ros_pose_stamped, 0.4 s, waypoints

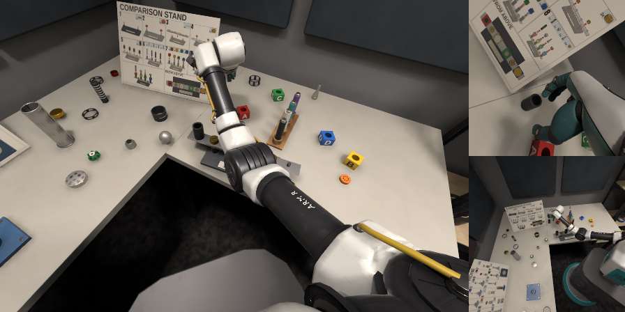R 722 -192 99, 2 -6 -100, 99 -13 3, 50, tips 15 14 124, 24 79 125, 7 79 125, -10 40 66, -21 39 59. Base. Head -18 48. Camera 122 -27 542, 55 -21 -81, -31 -95 3
pose: {position: {x: 0.7223, y: -0.1916, z: 0.0987}, orientation: {x: 0.751, y: 0.660, z: -0.011, w: 0.027}}
gripper: {position: 0.0503}
thumb: {thumb_x: 0.0149, thumb_y: 0.0139, thumb_z: 0.1243}
index: {index_x: 0.0237, index_y: 0.0790, index_z: 0.1255}
middle: {middle_x: 0.0067, middle_y: 0.0794, middle_z: 0.1253}
ring: {ring_x: -0.0100, ring_y: 0.0399, ring_z: 0.0660}
little: {little_x: -0.0215, little_y: 0.0387, little_z: 0.0593}
base: {forward: 0.0000, left: 0.0000, turn_left: 0.000}
head: {pan: -0.315, tilt: 0.839}

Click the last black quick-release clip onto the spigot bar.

pose: {position: {x: 0.7573, y: -0.1949, z: 0.0850}, orientation: {x: 0.818, y: 0.575, z: 0.003, w: -0.001}}
thumb: {thumb_x: 0.0149, thumb_y: 0.0140, thumb_z: 0.1243}
middle: {middle_x: 0.0066, middle_y: 0.0792, middle_z: 0.1252}
ring: {ring_x: -0.0100, ring_y: 0.0399, ring_z: 0.0661}
little: {little_x: -0.0212, little_y: 0.0388, little_z: 0.0594}
